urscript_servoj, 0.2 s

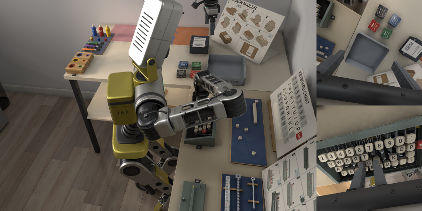R joints 108 7 -106 115 -79 70 120, 289 30 65, 0 0 -100, -27 -96 0, 19. L joints -13 129 26 88 128 -99 15, 388 392 316, 0 0 -100, 0 100 0, 110. Torso joints 376. Base. Camera 73 -932 1051, 1 73 -69, 99 -7 -7
servoj([1.8866, 0.1174, -1.8582, 2.0125, -1.3837, 1.2224, 2.0874]) # right
rq_move(211) # right
servoj([-0.2202, 2.2527, 0.4506, 1.5366, 2.2369, -1.7257, 0.2544]) # left
rq_move(0) # left
set_torso([0.376])
set_base([0.000, 0.000, 0.0000])

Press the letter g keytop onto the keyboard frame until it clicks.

servoj([1.8892, 0.1184, -1.8542, 2.0116, -1.3786, 1.2260, 2.0852]) # right
set_base([0.000, 0.000, 0.0001])
